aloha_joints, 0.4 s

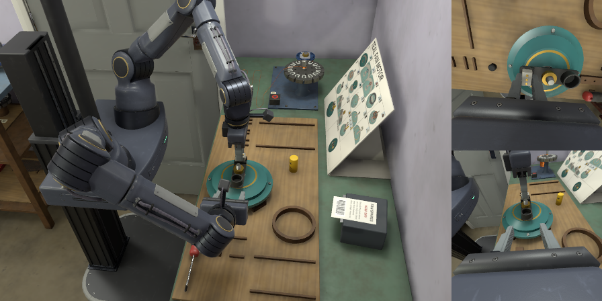R joints 51 43 28 88 22 74 -126, 454 -254 142, 1 91 -42, 100 -1 0, 52. L joints -22 53 20 86 -38 62 60, 453 -59 114, 1 1 -100, 1 -100 -1, 19. Torso joints 530. Base. Camera 605 -986 958, -15 74 -66, 99 15 -6
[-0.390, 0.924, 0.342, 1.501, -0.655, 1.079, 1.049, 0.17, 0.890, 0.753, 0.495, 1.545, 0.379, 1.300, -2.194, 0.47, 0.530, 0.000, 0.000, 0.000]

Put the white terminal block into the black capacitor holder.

[-0.380, 0.930, 0.343, 1.503, -0.651, 1.065, 1.042, 0.00, 0.891, 0.753, 0.494, 1.544, 0.379, 1.300, -2.195, 0.47, 0.530, 0.000, 0.000, 0.000]
